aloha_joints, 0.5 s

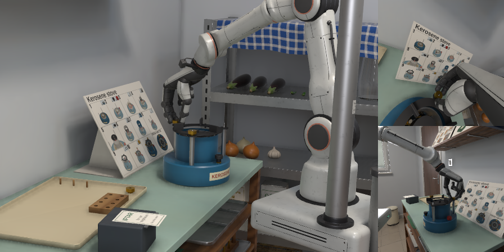R joints 4 7 109 -6 31 -10, 663 -11 188, 0 1 -100, 100 -5 0, 16, tips 18 48 176, 34 86 178, 9 86 177, -14 61 79, -31 60 72. Torso joints 457. Base. Camera -789 1433 607, 68 -70 -21, -72 -70 2
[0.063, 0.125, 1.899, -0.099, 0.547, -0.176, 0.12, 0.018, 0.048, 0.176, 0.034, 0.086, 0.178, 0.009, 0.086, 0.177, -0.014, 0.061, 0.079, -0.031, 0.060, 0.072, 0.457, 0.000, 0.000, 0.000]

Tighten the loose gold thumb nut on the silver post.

[-0.011, 0.127, 1.895, -0.505, 0.611, 0.387, 0.00, 0.028, 0.069, 0.169, 0.032, 0.075, 0.174, 0.009, 0.078, 0.173, -0.015, 0.061, 0.079, -0.031, 0.060, 0.072, 0.457, 0.000, 0.000, 0.001]
